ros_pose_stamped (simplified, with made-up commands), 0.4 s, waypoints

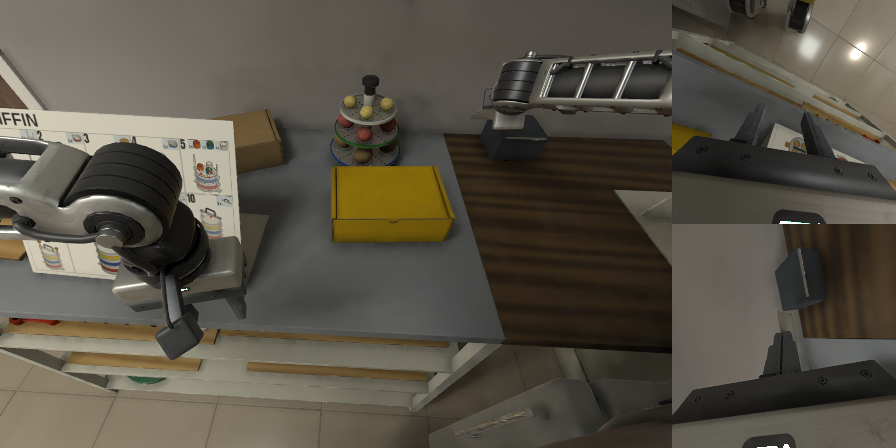R 636 -464 192, 65 -52 -55, -58 12 -81, 0. L 300 110 147, 0 0 -100, 0 100 0, 50. Base. Head -10 50. Camera 116 -13 514, 63 -11 -77, -17 -98 0
right_pose: {position: {x: 0.6357, y: -0.4641, z: 0.1918}, orientation: {x: -0.485, y: 0.735, z: -0.451, w: 0.147}}
right_gripper: {position: 0.0003}
left_pose: {position: {x: 0.2996, y: 0.1096, z: 0.1474}, orientation: {x: 0.000, y: -1.000, z: 0.000, w: 0.000}}
left_gripper: {position: 0.0503}
base: {forward: 0.0000, left: 0.0000, turn_left: 0.000}
head: {pan: -0.176, tilt: 0.874}

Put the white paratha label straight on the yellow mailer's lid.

right_pose: {position: {x: 0.5625, y: -0.3342, z: 0.1935}, orientation: {x: -0.500, y: 0.734, z: -0.439, w: 0.138}}
right_gripper: {position: 0.0000}
left_pose: {position: {x: 0.2995, y: 0.1095, z: 0.1475}, orientation: {x: 0.000, y: -1.000, z: 0.000, w: 0.000}}
